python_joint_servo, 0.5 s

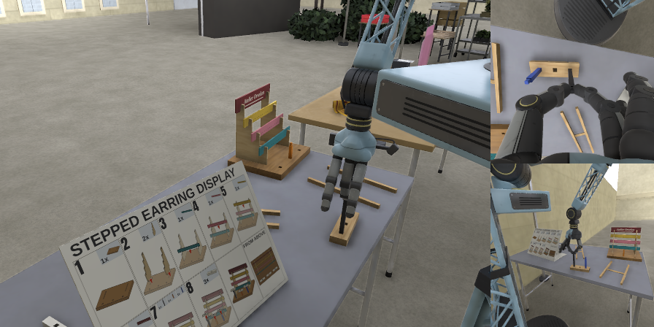R joints 27 65 32 142 -123 33 -10, 387 62 151, -4 5 -100, -61 79 6, 1, tips 0 -14 175, 30 99 174, 0 11 177, -30 101 174. Torso joints 794. Base. Camera -296 690 662, 81 -39 -44, -43 -90 1
arm.servo_j([0.463, 1.129, 0.567, 2.472, -2.145, 0.569, -0.174])
arm.gripper.move(0.001)
arm.move_thumb(0.000, -0.014, 0.175)
arm.move_index(0.030, 0.099, 0.174)
arm.move_middle(0.000, 0.011, 0.177)
arm.move_ring(-0.030, 0.101, 0.174)
torso.move(0.794)
base.move(0.000, 0.000, 0.000)

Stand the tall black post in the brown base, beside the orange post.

arm.servo_j([0.358, 0.970, 0.482, 2.351, -1.783, 0.358, -0.478])
arm.gripper.move(0.000)
arm.move_thumb(0.000, 0.006, 0.165)
arm.move_index(0.030, 0.095, 0.176)
arm.move_middle(0.000, -0.020, 0.160)
arm.move_ring(-0.030, 0.095, 0.176)
